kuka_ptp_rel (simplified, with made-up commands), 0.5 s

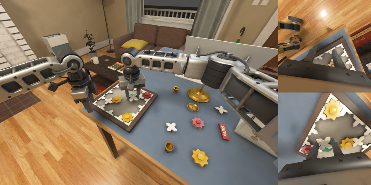R joints 83 17 -88 76 84 -88 56, 504 -54 63, 0 0 -100, -5 100 0, 40. L joints 79 35 -80 94 -99 94 149, 470 140 83, 0 0 -100, 100 1 0, 50. Torso joints 363. Base. Camera 122 -15 442, 73 -13 -67, -18 -98 0

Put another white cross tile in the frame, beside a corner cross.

R: PTP_REL {A1 -1.03, A2 -0.03, A3 -0.18, A4 -0.23, A5 -0.74, A6 1.00, A7 1.23}
R: GRIP(30.4)
